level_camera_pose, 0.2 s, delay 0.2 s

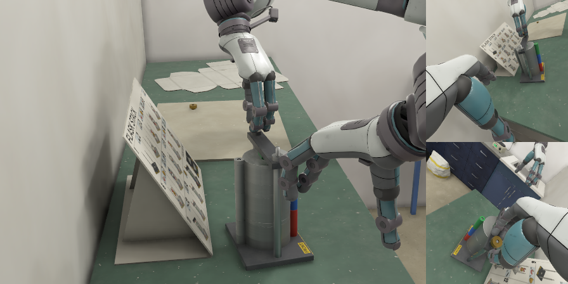R 70 374 1089, -2 100 0, 25 0 -97, 32, tips 21 32 153, 33 84 154, 9 85 155. L 154 358 669, -4 97 22, 69 19 -70, 119, tips 22 14 152, 30 -130 154, 6 -130 154. Base. Camera 620, -1 36 93, 100 4 0
R518593522498600500525500403032t500500500i500500500m500500500 L539590417496597522569519430119t500500500i500500500m500500500 B500500500

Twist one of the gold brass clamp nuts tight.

R517593522499600500587501451032t500501500 L539590417496597523569519430119
